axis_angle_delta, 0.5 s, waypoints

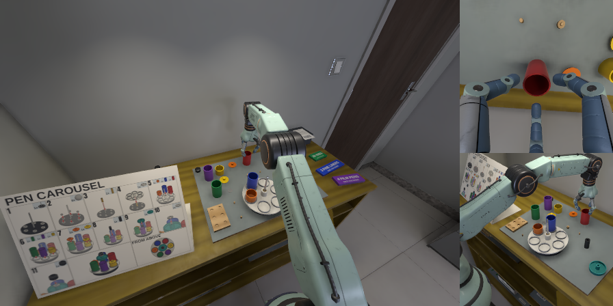R 656 -181 109, 3 -1 -100, 44 90 1, 59, tips 0 -37 146, 32 19 147, -33 19 146. Base. Camera 51 177 649, 72 -30 -62, -38 -93 0

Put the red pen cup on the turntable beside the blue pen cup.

position: 0.0 0.0 -1.8; gripper: 5.9; thumb: 0.0 0.0 0.0; index: 0.0 0.0 0.0; middle: 0.0 0.0 0.0
base: 0.0 0.0 0.0
